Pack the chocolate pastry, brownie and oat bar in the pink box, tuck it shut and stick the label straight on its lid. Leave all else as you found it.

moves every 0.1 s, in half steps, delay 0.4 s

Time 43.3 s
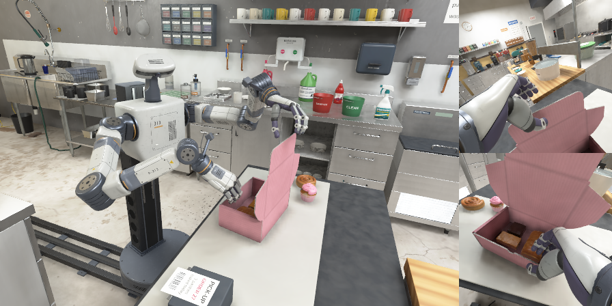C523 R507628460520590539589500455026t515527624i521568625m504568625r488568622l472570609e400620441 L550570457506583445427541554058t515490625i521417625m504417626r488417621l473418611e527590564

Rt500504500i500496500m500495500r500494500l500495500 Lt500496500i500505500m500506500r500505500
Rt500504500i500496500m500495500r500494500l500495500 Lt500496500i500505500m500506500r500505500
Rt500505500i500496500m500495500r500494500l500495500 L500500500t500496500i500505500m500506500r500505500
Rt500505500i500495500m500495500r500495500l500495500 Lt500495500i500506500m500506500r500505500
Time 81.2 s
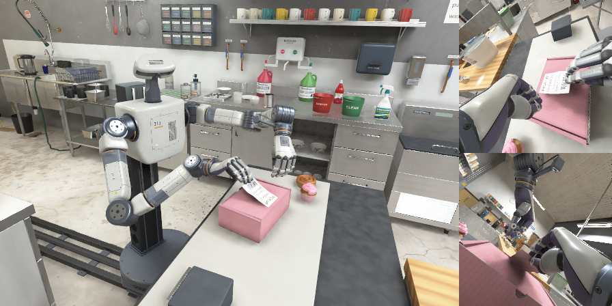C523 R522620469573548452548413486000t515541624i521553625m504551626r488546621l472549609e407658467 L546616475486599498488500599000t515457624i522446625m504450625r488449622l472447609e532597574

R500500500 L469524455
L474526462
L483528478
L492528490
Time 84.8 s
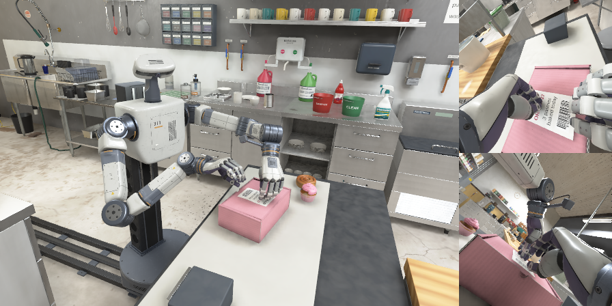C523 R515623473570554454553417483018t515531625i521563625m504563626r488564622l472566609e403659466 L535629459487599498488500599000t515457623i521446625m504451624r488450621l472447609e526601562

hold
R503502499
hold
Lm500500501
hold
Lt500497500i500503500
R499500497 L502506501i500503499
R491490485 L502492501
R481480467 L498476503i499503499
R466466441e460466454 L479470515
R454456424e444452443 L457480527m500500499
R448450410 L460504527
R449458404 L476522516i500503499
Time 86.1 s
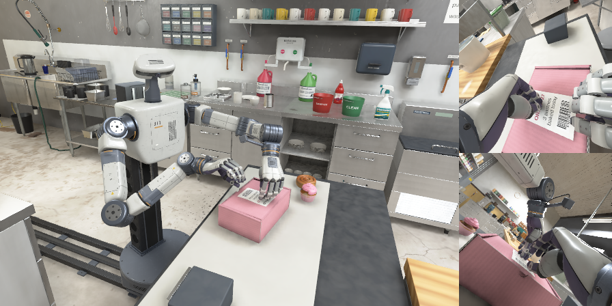C523 R515623472570555455553417483018t515531625i521563625m504563626r488564622l472566609e402658466 L535628459486599498488500599000t515457624i522447625m504451625r488449622l472447609e526601562

R451466398 L491530506
R454470400 L497526501t500498499m500501500
R462476417e435452471 L500516500i500502499
R471482441 L501506503
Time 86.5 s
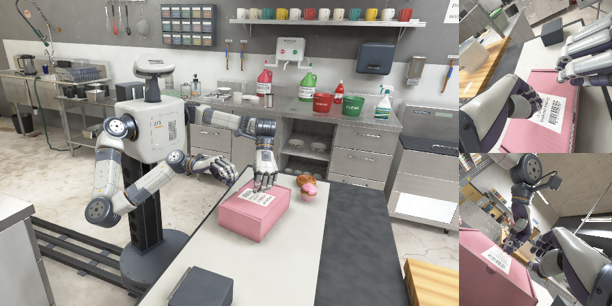C523 R506615458570554455553417483018t515531625i521563625m504563626r488564622l472566609e392650456 L529625463487599498488500599000t515456624i521446626m504450625r488449622l472447609e529600566

R484492466 L502492501
L499476502e502478501
L480470513
L458480530t500497499i499503499
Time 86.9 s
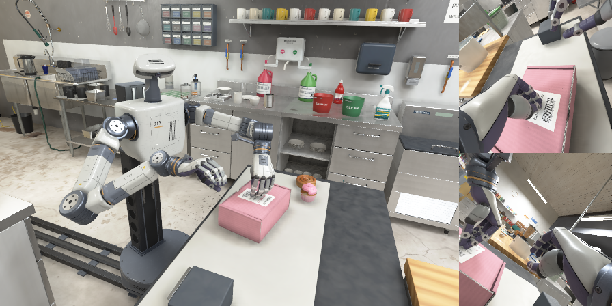C523 R496608437571554455553417483018t515531625i521563625m504563626r488564622l472566609e375638447 L528629464487599498488500599000t515457624i521447626m504451624r488450622l472447609e529603568

L459504528
L476522516
L492530505i500503499
L497526501
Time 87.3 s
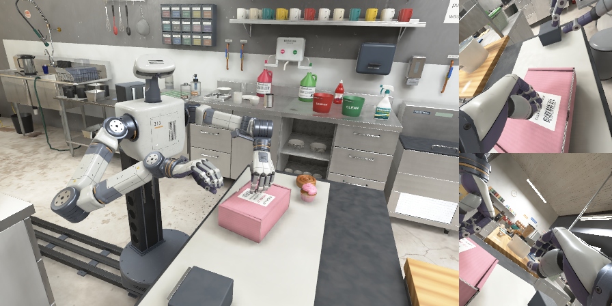C523 R495607434570555455553417483018t515531625i521563625m504563626r488564622l472566609e374637447 L525625465486599498488500599000t515457624i521446626m504450625r488449622l472447609e531601570

R501500498 L500514500
L500506500
L500490500
L502470501
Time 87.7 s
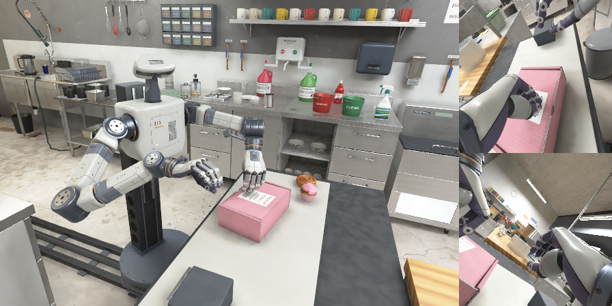C523 R495607435570554454553417483018t515531625i521563625m504563626r488564622l472566609e374637447 L520628469486599498488500599000t515456624i521446626m504450625r488449622l472447609e531603573

R500500500 L515448514
L527438531
L535448538
L531464534
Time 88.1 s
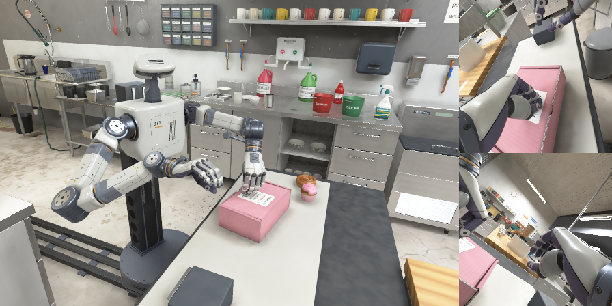C523 R495607434570554454553417483018t515531625i521563625m504563626r488564622l472566609e374637447 L520629469486599498488500599000t515456624i521446626m504450625r488449622l472447609e531604573

L519486519
L507496507
hold
L500500500
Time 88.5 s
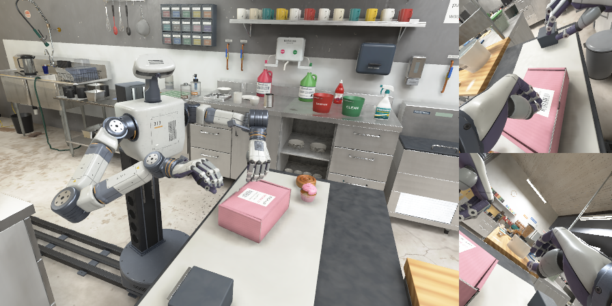C523 R495607435570554454553417483018t515531625i521563625m504563626r488564622l472566609e374637447 L525618473486599498487500599000t515456624i521446626m504450625r488449622l472447609e533599576

hold
Rt500490500i500510500m500510500r500510500l500510500 L502496504498500499500t500501500i500499500m500497501r499496501l499497501
Rt500478500i500522500m500522500r500517500l499521500 L508492517491498499500t500521504i500480504m499482504r499483504l497485503
Rt500468499i500532500m500528500r500526501l497529497 L516482534484494499500t500544502i501461502m499454503r499460503l497464500
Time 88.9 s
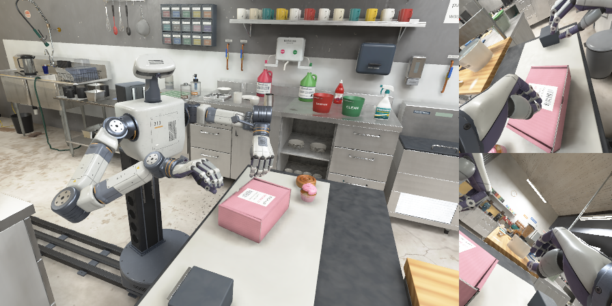C523 R495607434570554454553417483018t515531625i521563625m504563626r488564622l472566609e374637447 L527616476486599498488500599000t515456624i521446626m504450625r488449622l472447609e534598578

Rt501469499i500531499m500532500r500533500l500523495 L525474551477492500500t500551498i500458498m500453500r499451498l501454492e523512576
Rt500477498m500523499l502514495 L530464561471490498500i499473496r501464496e523514592
Ri499509499r500514498l502509495 L533462568468488499500t500518496i499481495m501483496l502484493e518520606
Ri499503499 L532464570467488500500r501494498l501495497
L531466567469490500500
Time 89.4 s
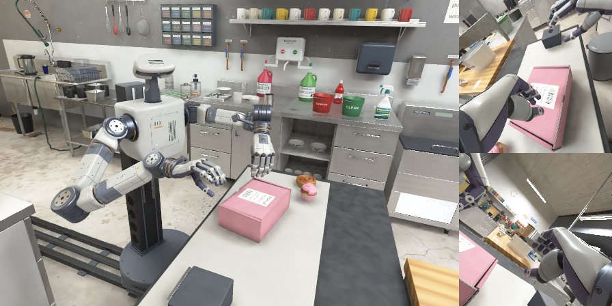C523 R495607434570554455553417483058t515511625i522585626m504584626r488581622l471587609e374637447 L529614479487599493486506599033t515476627i522426630m503430629r486430626l469430612e536600583

Rr500501500 L528470558472492499500
L522476544479492499500
L514486527486496500500
L507492511
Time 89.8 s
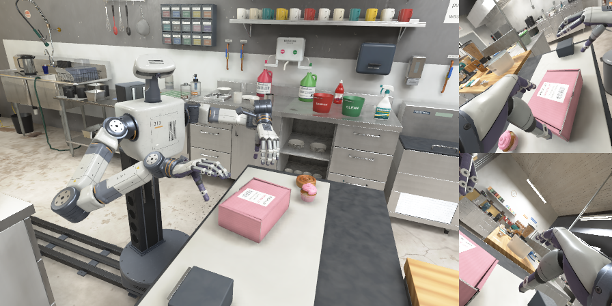C523 R495607434571554455553417483096t515488623i521604625m503606625r488606621l472603603e374637447 L535607491490595470478527594096t515512623i521400626m504395626r487394622l471397603e539603603

hold
hold
hold
hold
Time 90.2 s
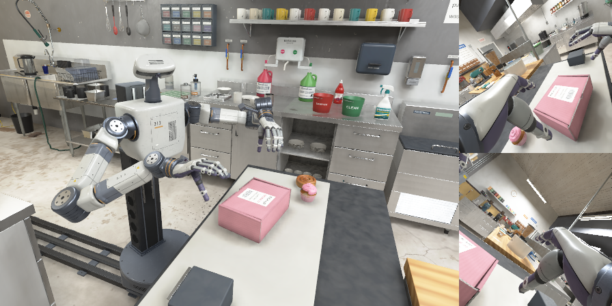C523 R495607435570554455553417483096t515488623i520602625m503606625r488607621l472604602e374637447 L540601500492589455474542587096t515512623i521399626m504394625r487393621l472398603e539607617

hold
hold
hold
hold
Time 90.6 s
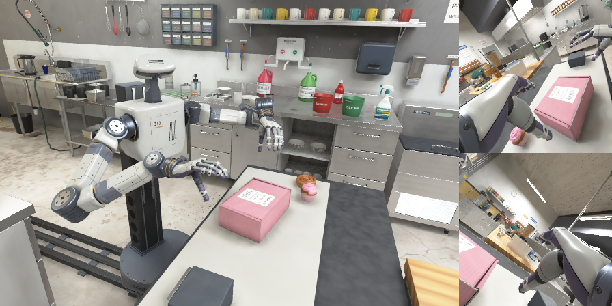C523 R495607434570555454553417483096t515488623i520602625m503606625r488607621l472604602e374637447 L540601501492589454474542587096t515512623i521399626m504394625r487393621l472398603e539607617

hold
hold
hold
hold
